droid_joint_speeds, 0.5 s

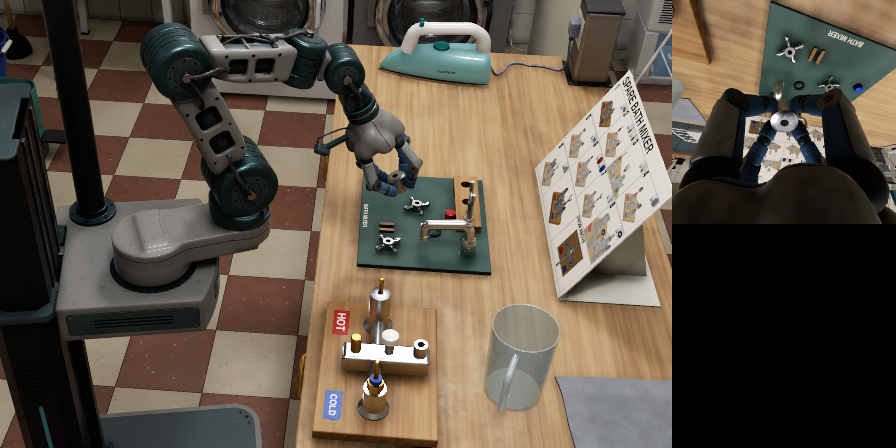R joints -12 -5 -29 139 12 45 -44, 515 66 178, 43 -3 -90, 58 77 25, 31, tips 0 -24 157, 25 0 157, 0 25 157, -25 0 156. Torso joints 579. Base. Camera 187 -1316 1221, 12 77 -63, 99 -13 3

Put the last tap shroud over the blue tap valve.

[0.75, 0.09, -0.02, 0.01, -0.42, -0.15, -0.29, 0.90, 0.000, -0.010, 0.005, 0.014, 0.000, 0.010, 0.002, 0.012, 0.008, -0.012, 0.000, 0.007, 0.000, 0.000, 0.000, 0.000]
